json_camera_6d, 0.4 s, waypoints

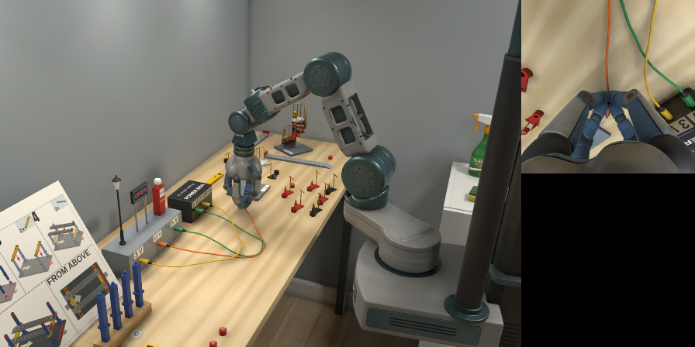R -53 84 1613, -3 89 45, -92 -21 34, 2, tips 0 -7 159, 10 0 159, 0 14 156, -13 0 156. Base. Camera 780, 2 -91 -41
{"arm": {"position": [-0.053, 0.084, 1.613], "rotation": [-0.398, 0.396, -0.827, -0.917, -0.206, 0.342], "gripper": 0.002, "thumb": [0.000, -0.007, 0.159], "index": [0.010, 0.000, 0.159], "middle": [0.000, 0.014, 0.156], "ring": [-0.013, 0.000, 0.156]}, "base": [0.000, 0.000, 0.000]}

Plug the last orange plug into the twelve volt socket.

{"arm": {"position": [-0.082, 0.073, 1.612], "rotation": [0.085, 0.446, -0.891, -0.995, -0.009, -0.100], "gripper": 0.000, "thumb": [0.000, 0.020, 0.141], "index": [-0.029, 0.000, 0.130], "middle": [0.000, -0.015, 0.135], "ring": [0.017, 0.000, 0.135]}, "base": [0.000, 0.000, 0.000]}
